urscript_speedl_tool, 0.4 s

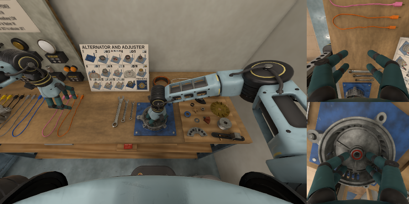R 18 547 265, -2 100 3, 88 0 47, 36, tips 19 -26 131, 19 26 131, -19 28 131, -19 -35 131. L -414 421 298, 0 100 0, -1 0 100, 44, tips 19 30 131, 19 -30 131, -19 -30 131, -19 30 131. Base. Head 0 54. Camera 579, 0 82 58, 100 0 0

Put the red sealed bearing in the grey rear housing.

speedl(in_tool([-0.001, 0.000, -0.085, 0.00, 0.00, 0.00]), a=5) # right
rq_move(173) # right
set_thumb([0.000, 0.000, 0.000]) # right
set_index([0.000, 0.000, 0.000]) # right
set_middle([0.000, -0.012, 0.000]) # right
set_ring([0.000, 0.001, 0.001]) # right
speedl(in_tool([0.000, -0.001, 0.000, 0.00, 0.00, 0.00]), a=5) # left
rq_move(156) # left
set_thumb([0.000, 0.000, 0.000]) # left
set_index([0.000, 0.000, 0.000]) # left
set_middle([0.000, 0.000, 0.000]) # left
set_ring([0.000, 0.000, 0.000]) # left
set_base([0.000, 0.000, 0.000])
set_head([0.00, 0.00])
